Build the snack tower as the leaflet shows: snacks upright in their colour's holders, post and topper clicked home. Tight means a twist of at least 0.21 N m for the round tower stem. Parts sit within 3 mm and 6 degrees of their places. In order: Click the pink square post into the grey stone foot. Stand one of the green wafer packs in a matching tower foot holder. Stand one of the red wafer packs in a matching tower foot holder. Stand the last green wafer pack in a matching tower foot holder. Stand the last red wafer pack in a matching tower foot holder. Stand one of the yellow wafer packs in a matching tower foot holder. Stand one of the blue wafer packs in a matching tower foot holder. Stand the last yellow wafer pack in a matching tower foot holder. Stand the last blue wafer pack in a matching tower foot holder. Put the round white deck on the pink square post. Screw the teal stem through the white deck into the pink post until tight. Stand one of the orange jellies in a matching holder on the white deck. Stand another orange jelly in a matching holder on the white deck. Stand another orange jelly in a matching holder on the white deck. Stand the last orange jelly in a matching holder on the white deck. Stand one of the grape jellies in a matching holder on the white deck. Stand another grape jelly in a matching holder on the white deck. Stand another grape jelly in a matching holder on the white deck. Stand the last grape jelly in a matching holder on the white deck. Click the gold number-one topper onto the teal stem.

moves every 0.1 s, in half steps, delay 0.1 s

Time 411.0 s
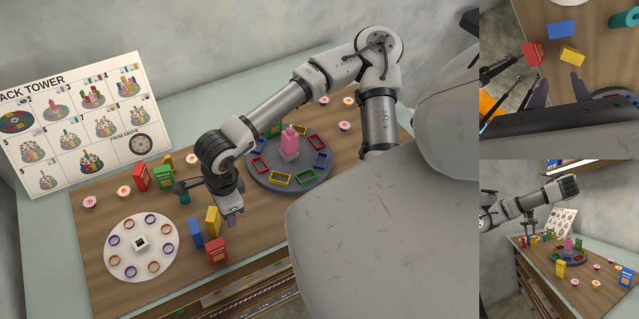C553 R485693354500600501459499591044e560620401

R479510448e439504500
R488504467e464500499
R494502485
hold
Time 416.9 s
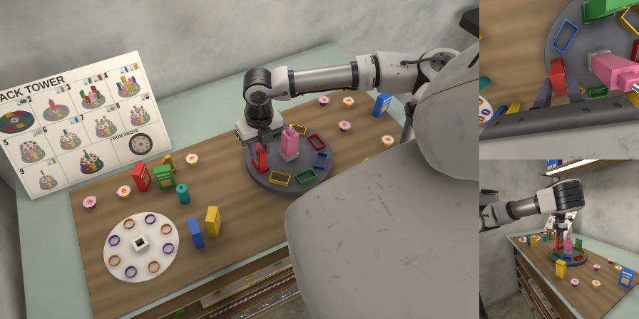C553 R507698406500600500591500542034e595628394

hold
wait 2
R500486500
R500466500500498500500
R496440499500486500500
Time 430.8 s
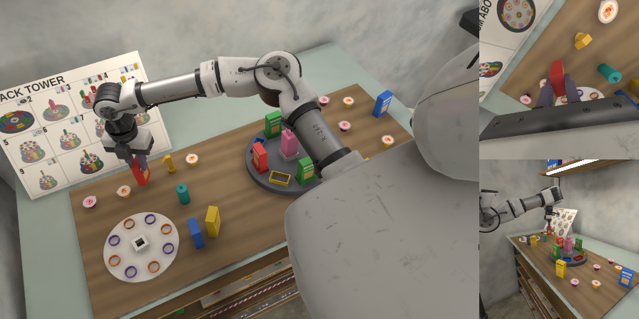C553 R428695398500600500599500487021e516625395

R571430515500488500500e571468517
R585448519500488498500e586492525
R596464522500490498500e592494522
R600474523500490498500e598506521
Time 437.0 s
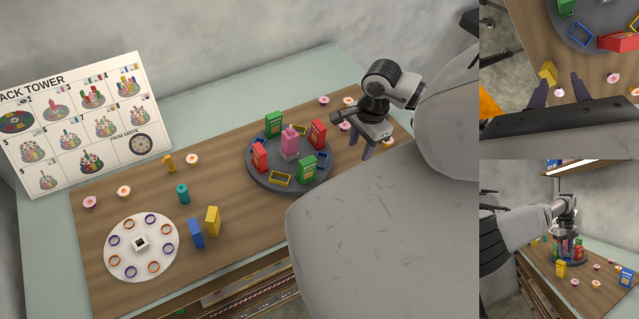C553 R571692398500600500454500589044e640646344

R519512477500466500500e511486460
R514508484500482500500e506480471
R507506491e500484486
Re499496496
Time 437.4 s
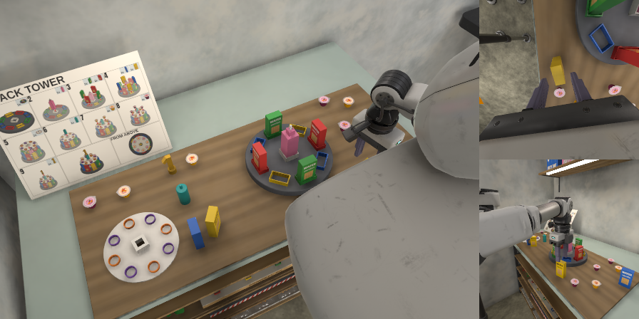C553 R574694394500600501436499577044e642645336

hold
R500498500500500500500
R500502500
R500510500
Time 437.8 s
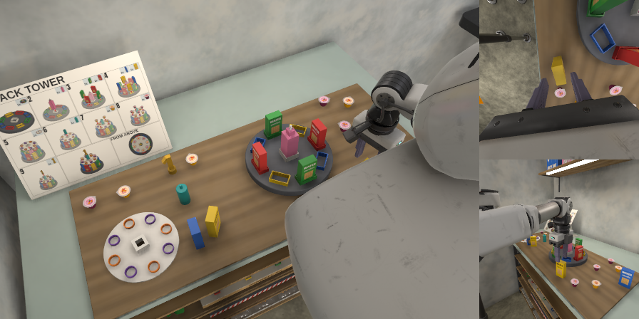C553 R575694394500600500436500577044e642644335

R498522502500498500500
R500534502
R500538500
R500530498
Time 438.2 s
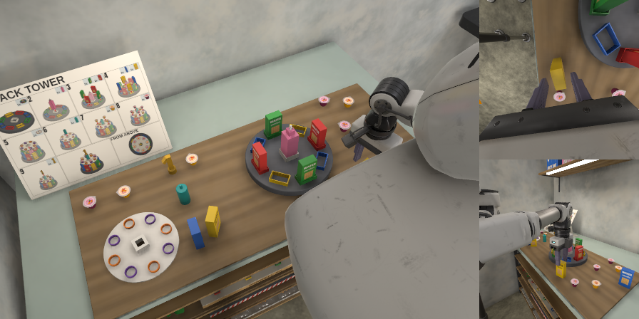C553 R575700394500600500435500576044e642647335

R500518500
R500508500
R500504500
hold
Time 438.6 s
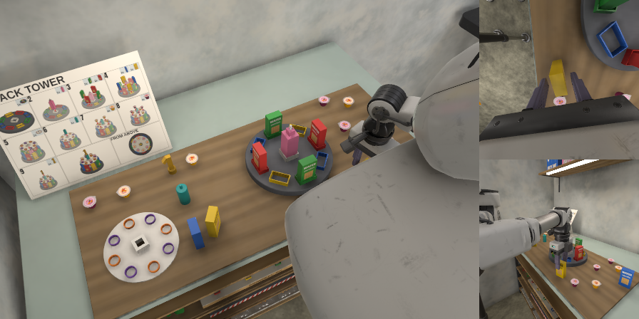C553 R574704394500600500435500576044e642649335

R500500500500500500474
hold
hold
hold
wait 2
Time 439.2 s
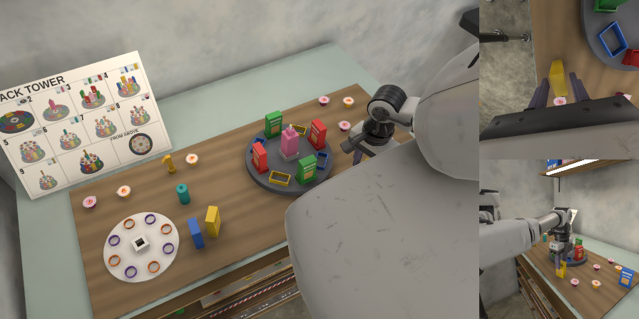C553 R574704394500600500435500576033e642649335

hold
hold
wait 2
R500484500500500500505
R500464500500502500500
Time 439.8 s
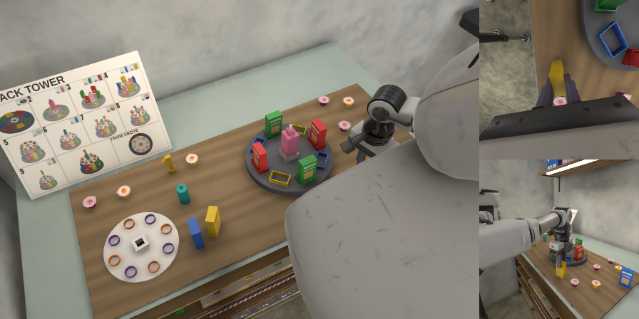C553 R574703394500600500435500576021e642649335

R498438500500512500500
R494414501498522500500
R484402500500530500500
R470402500500534500500
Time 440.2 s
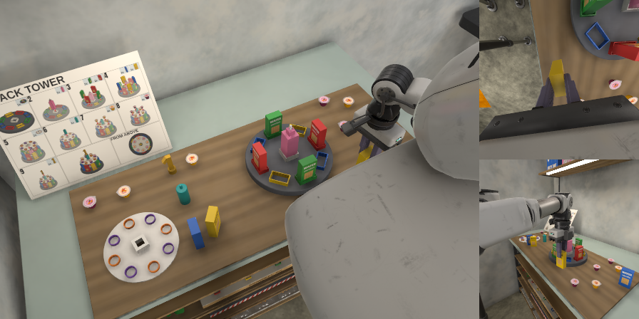C553 R574688394500600500444500583021e642642336

R448412501500536500500
R427426500498538500500
R411450498498538500500
R399470499500536500500
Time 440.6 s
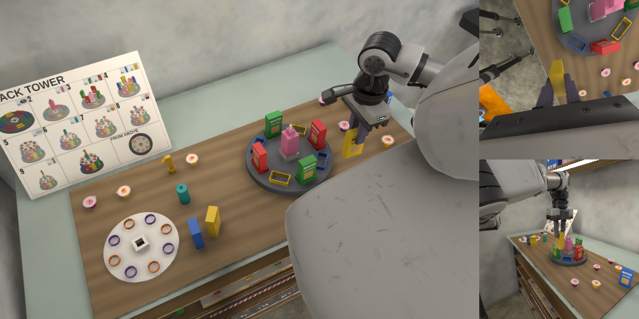C553 R561670394500600500469500595021e637626344

R393486500500536500500
R393498500500536502500e437472587
R397514500502536502500e438508597
R401532499500536502500e436518593
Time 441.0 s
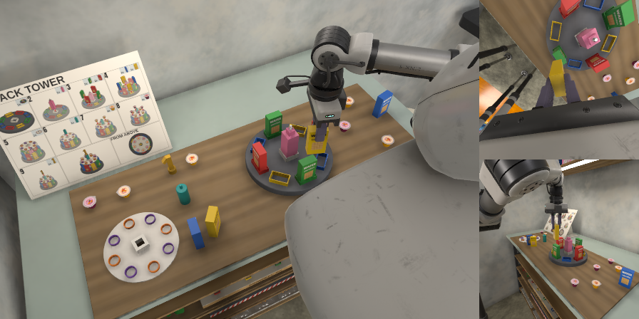C553 R538668394500600500496500600021e624615362

R417556499500536500500e437510575
R437576500500536500500
R462582501502534502500
R482578500502528502500
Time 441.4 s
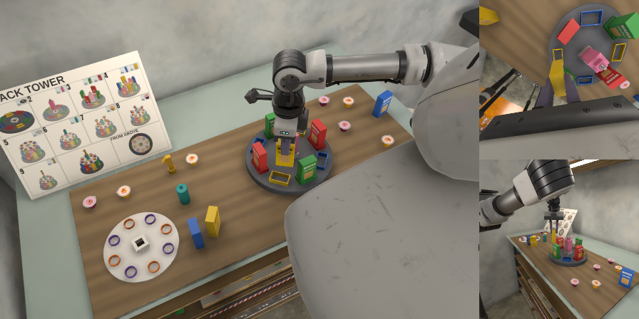C553 R521681394501600499523500597021e611617379

R494558501500518502500
R498536500500510500500
R500516500
hold
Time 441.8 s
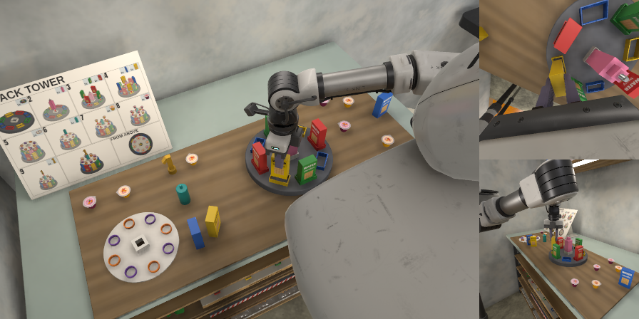C553 R520692394500600500535500594021e608620382

hold
R500504500
R500510502
R500516502
R500520500
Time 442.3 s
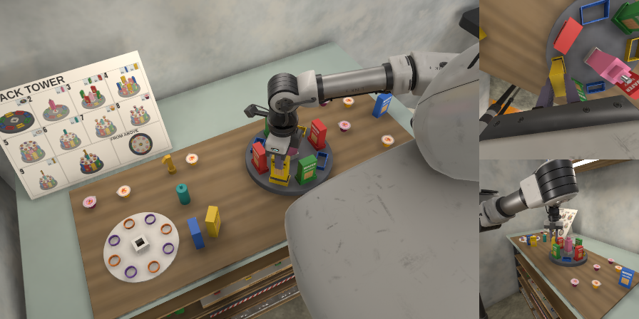C553 R520693394500600500535500594021e608620383

R500518500
R500514500
R500510500
R500506500500498500513
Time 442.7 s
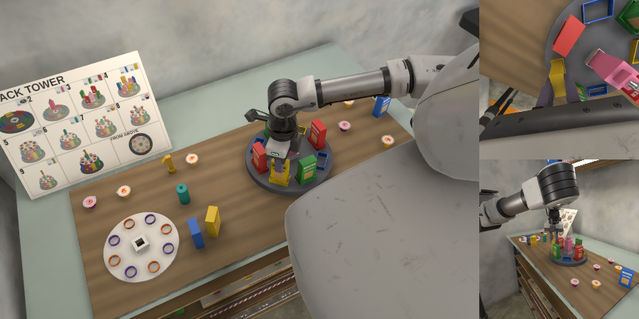C553 R520697394500600500535500594021e607622384

hold
hold
hold
hold
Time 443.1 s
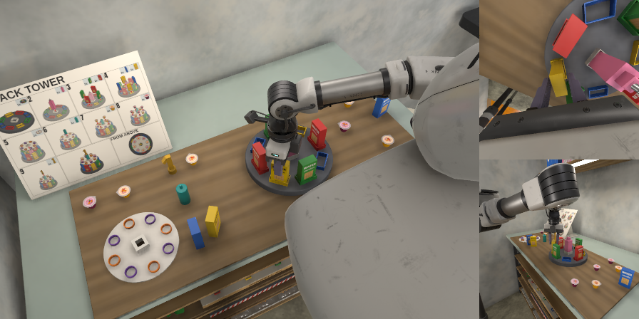C553 R520698394500600500534500594034e607622384

hold
R500486500
R500466500
R504436503500494500500
R511418509500486500510
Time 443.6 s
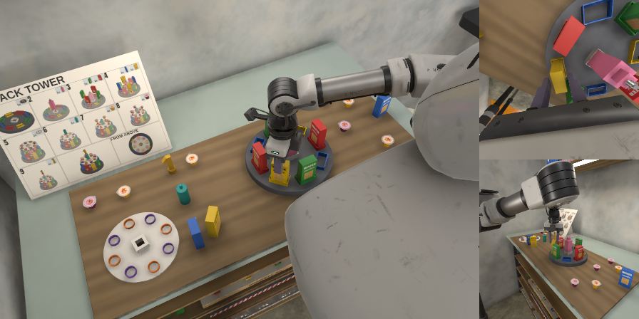C553 R520694394500600500534500594034e608621383

R536430527500478500500
R561454548500474500500
R579486562500474500500
R583508566500474500500
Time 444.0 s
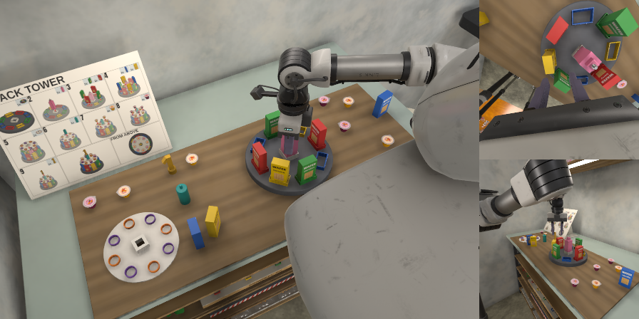C553 R527680400500600500520500598044e614618376

R583518566500472500500
R586518567500472500500
R586518567500472500500
R586516567502472498500
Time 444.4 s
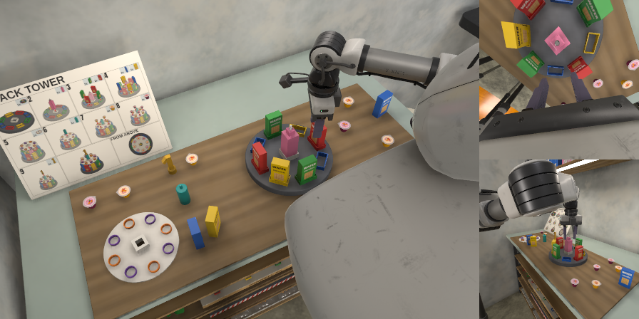C553 R546683414499600500499500600044e624627369

R586518567502474498500
R583516566502474500500
R583518566500472500500
R586516567502472500500
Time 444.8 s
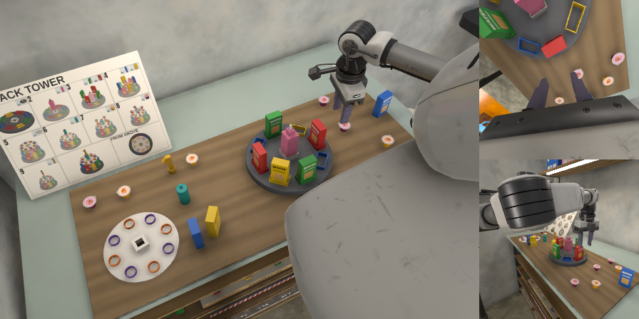C553 R564687429500600500479500598044e628633365

R584516568502472500500
R584516568502472498500
R584516568502472498500
R582516568502474500500
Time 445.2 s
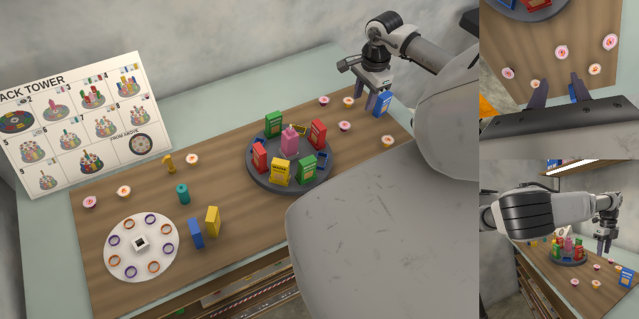C553 R583690443500600500459500591044e628637366

R575514561502476500500
R563512552502480498500
R543508539502486498500
R525504523502492500500
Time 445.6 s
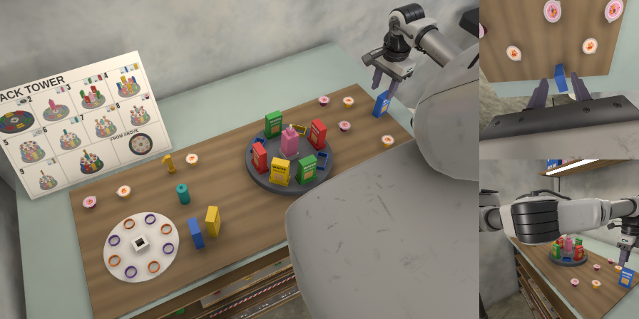C553 R600694456500600500443500582044e626640370

R512502511
hold
hold
hold
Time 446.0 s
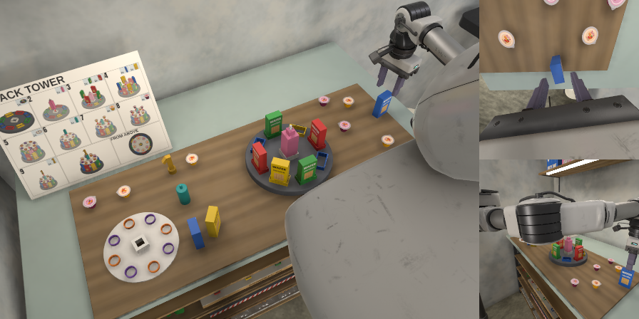C553 R604695459500600500440500580044e625640371

hold
hold
R498500502
hold
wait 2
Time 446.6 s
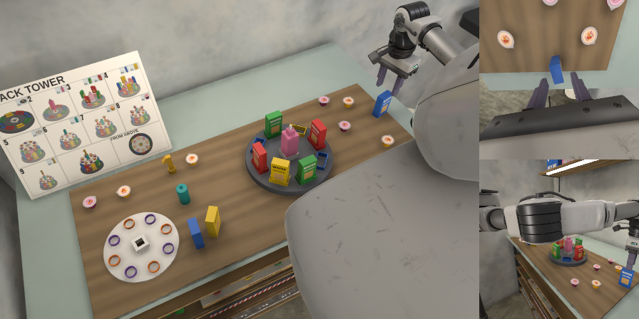C553 R603695459500600500440500580044e625640371

R499510496
R499522492
R501536494
R502542498
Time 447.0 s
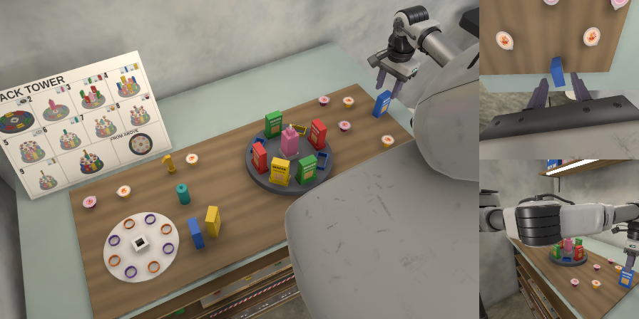C553 R603698458500600500440500580044e625641371

R500534500
R498522500
R500510500
hold
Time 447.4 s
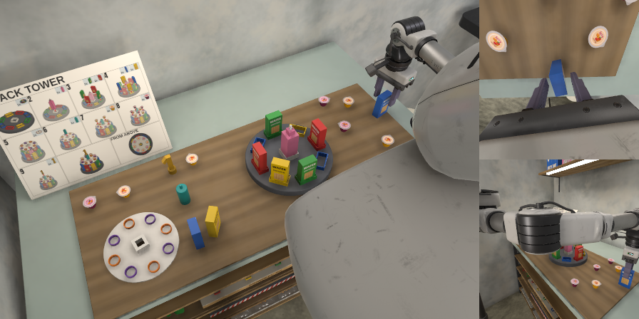C553 R603704458500600500440500580044e626645370

hold
R500500500500500500474
hold
hold
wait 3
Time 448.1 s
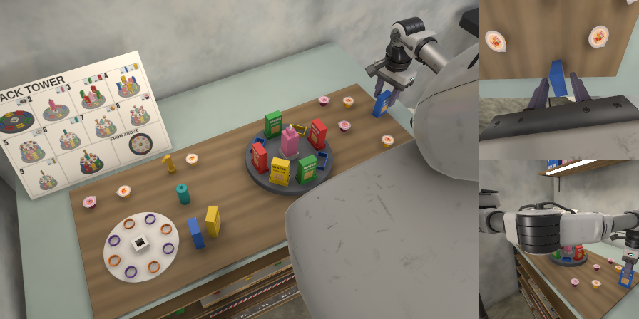C553 R603705458500600500440500580034e626645370

hold
hold
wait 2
R498486498500500500505
R493468493500498500500
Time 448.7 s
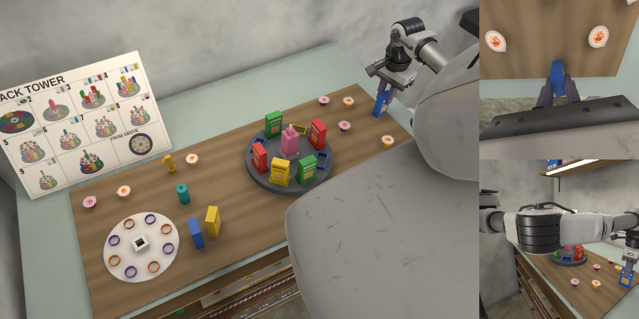C553 R603704458500600500440500580021e626645370

R474452475500490500500
R454446456500484500500
R440448443498482500500
R433454436498482500500
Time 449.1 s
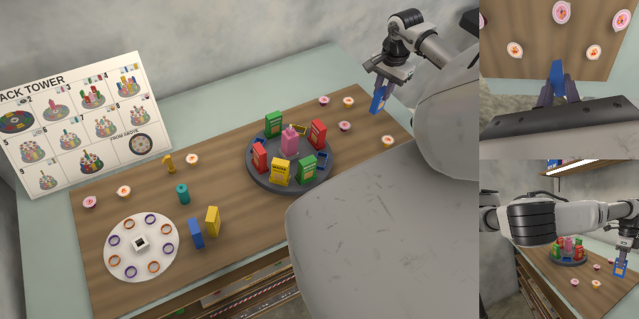C553 R596694451500600501434499575021e628640367

R428458433498482500500
R426462431498480500500
R426464431498480500500
R426462433498482500500
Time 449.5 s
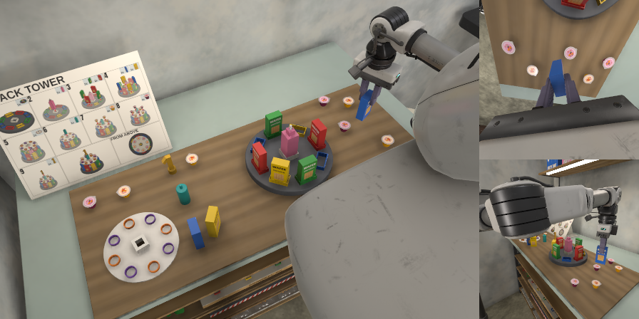C553 R581685437501600501424500565021e630635362

R426462433498482500500
R426464431498480502500
R426470429498480502500
R426484431498482500500
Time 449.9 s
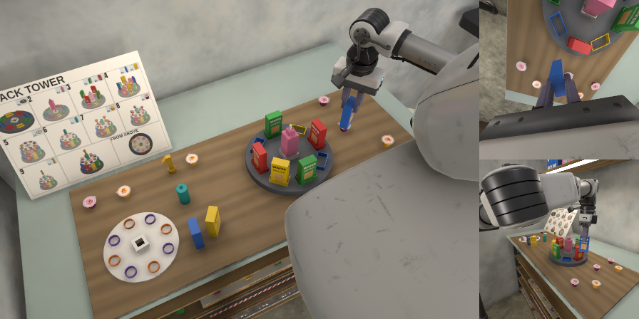C553 R565676422500600501415500553021e630630361

R431514437498480500500
R438544444498480500500
R458564461498484502500
R479570481500486502500
